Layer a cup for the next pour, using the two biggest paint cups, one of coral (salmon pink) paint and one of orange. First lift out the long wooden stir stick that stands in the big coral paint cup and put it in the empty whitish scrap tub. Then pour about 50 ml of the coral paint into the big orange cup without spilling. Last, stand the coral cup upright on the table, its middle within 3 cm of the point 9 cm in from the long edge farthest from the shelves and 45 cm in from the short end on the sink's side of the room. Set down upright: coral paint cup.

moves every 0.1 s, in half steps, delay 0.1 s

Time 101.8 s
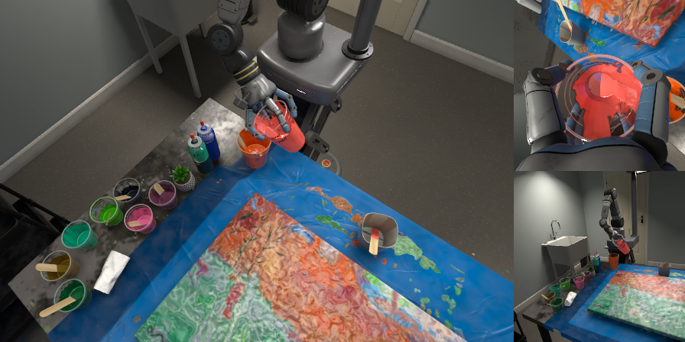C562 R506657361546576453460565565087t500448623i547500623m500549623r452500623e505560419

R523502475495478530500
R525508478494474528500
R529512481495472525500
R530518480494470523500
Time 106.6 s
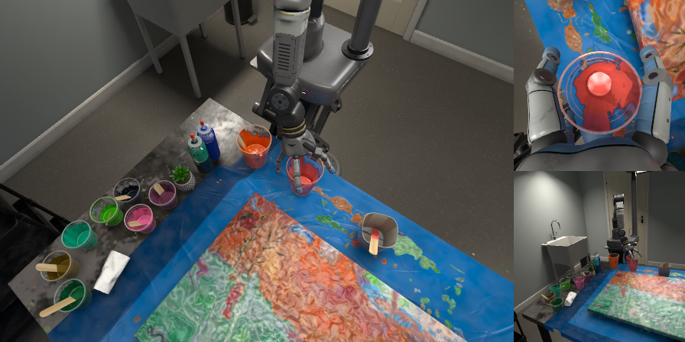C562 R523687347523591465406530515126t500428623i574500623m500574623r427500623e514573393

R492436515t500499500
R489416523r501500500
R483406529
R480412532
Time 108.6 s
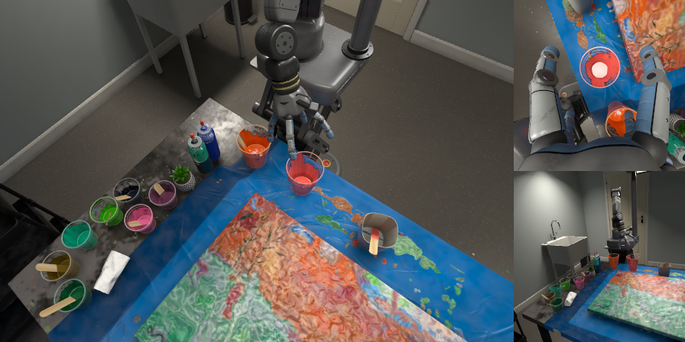C562 R518660354523590464406530515126t500427623i573500623m500573623r428500623e518558420

hold
hold
hold
hold
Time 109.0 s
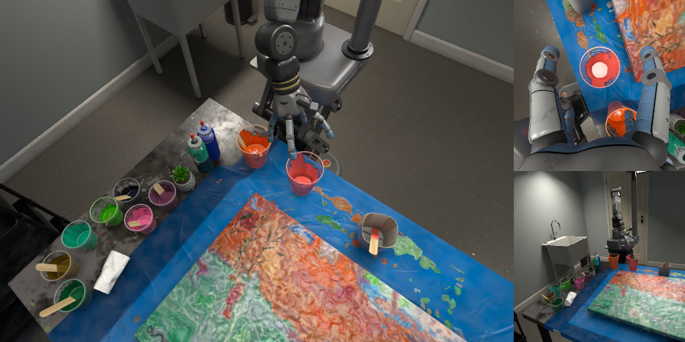C562 R518660354523590464406530515126t500427623i573500623m500573623r428500623e518558420

done
